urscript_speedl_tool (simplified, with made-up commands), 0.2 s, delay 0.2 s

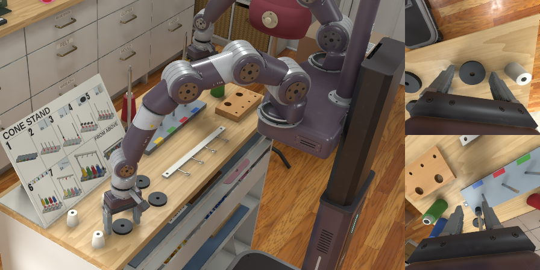R 82 1061 1834, -1 100 1, -76 0 -65, 44. L -121 1191 1186, -1 100 0, -83 -1 -55, 80. Base. Camera 1188, 5 59 81, 100 -9 0

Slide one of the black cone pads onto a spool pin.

right: speedl(in_tool([0.000, 0.000, 0.000, 0.00, 0.00, 0.00]), a=5)
right: rq_move(135)
left: speedl(in_tool([0.003, 0.001, 0.000, 0.00, 0.00, 0.00]), a=5)
left: rq_move(119)
set_base([0.000, 0.000, 0.00])
